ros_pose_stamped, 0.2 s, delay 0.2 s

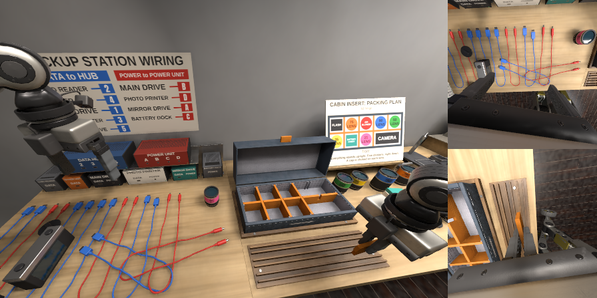R 344 -309 108, 0 0 -100, -93 -37 0, 7. L 330 351 273, 0 0 -100, 0 -100 0, 110. Base. Head 9 34. Camera 127 13 506, 82 12 -57, 15 -99 0
right_pose: {position: {x: 0.3441, y: -0.3094, z: 0.1084}, orientation: {x: -0.827, y: 0.562, z: 0.001, w: 0.000}}
right_gripper: {position: 0.0074}
left_pose: {position: {x: 0.3299, y: 0.3508, z: 0.2726}, orientation: {x: 1.000, y: 0.000, z: 0.000, w: 0.000}}
left_gripper: {position: 0.1100}
base: {forward: 0.0000, left: 0.0000, turn_left: 0.000}
head: {pan: 0.149, tilt: 0.601}

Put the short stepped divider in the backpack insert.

right_pose: {position: {x: 0.3838, y: -0.3036, z: 0.1149}, orientation: {x: -0.903, y: 0.429, z: 0.001, w: 0.000}}
right_gripper: {position: 0.0003}
left_pose: {position: {x: 0.3302, y: 0.3508, z: 0.2726}, orientation: {x: 1.000, y: 0.000, z: 0.000, w: 0.000}}
head: {pan: 0.147, tilt: 0.600}
